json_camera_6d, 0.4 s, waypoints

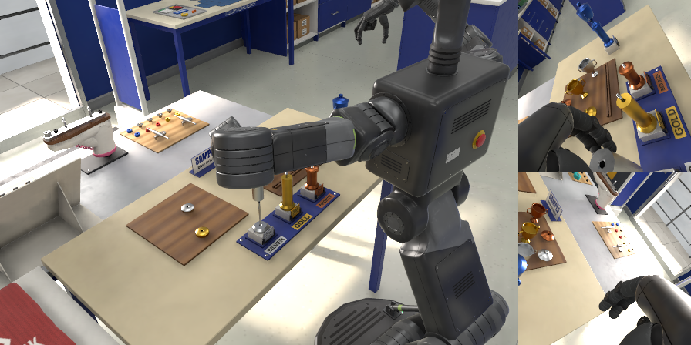R 411 -484 1601, 6 81 58, -99 -4 14, 69, tips 15 5 124, 23 89 126, 7 88 126, -10 40 66, -21 39 60. L -6 19 1198, 5 81 58, -39 55 -74, 25, tips 15 -27 124, 24 -67 125, 7 -67 125, -10 -43 56, -22 -42 51. Base. Camera 926, -6 -82 -58
{"right": {"position": [0.411, -0.484, 1.601], "rotation": [-0.138, 0.583, -0.801, -0.989, -0.035, 0.144], "gripper": 0.069, "thumb": [0.015, 0.005, 0.124], "index": [0.023, 0.089, 0.126], "middle": [0.007, 0.088, 0.126], "ring": [-0.010, 0.040, 0.066], "little": [-0.021, 0.039, 0.060]}, "left": {"position": [-0.006, 0.019, 1.198], "rotation": [0.920, 0.190, -0.343, -0.389, 0.554, -0.736], "gripper": 0.025, "thumb": [0.015, -0.027, 0.124], "index": [0.024, -0.067, 0.125], "middle": [0.007, -0.067, 0.125], "ring": [-0.010, -0.043, 0.056], "little": [-0.022, -0.042, 0.051]}, "base": [0.000, 0.000, 0.000]}

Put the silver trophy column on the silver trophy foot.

{"right": {"position": [0.413, -0.484, 1.601], "rotation": [-0.138, 0.582, -0.802, -0.989, -0.035, 0.144], "gripper": 0.069, "thumb": [0.015, 0.003, 0.124], "index": [0.024, 0.089, 0.126], "middle": [0.007, 0.088, 0.125], "ring": [-0.010, 0.040, 0.066], "little": [-0.021, 0.039, 0.060]}, "left": {"position": [-0.005, 0.027, 1.204], "rotation": [0.920, 0.197, -0.338, -0.389, 0.550, -0.739], "gripper": 0.010, "thumb": [0.017, -0.042, 0.120], "index": [0.023, -0.058, 0.123], "middle": [0.006, -0.059, 0.123], "ring": [-0.010, -0.043, 0.056], "little": [-0.021, -0.041, 0.052]}, "base": [0.000, 0.000, 0.000]}
